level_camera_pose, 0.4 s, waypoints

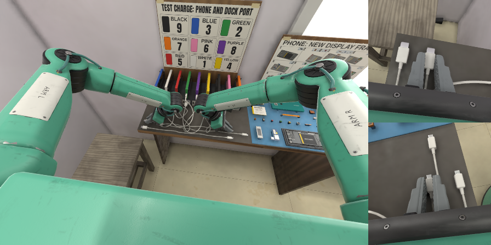R 226 612 409, 69 71 -13, -18 0 -98, 11. L -186 613 465, -70 71 10, 14 0 99, 15. Base. Camera 631, 0 81 59, 100 0 0
R557653352569571487482500402011 L454653366430571510514500599015 B500500500

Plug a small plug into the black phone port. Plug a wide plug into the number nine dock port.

R555643346540591492495493400000 L458640354434571524534500594000
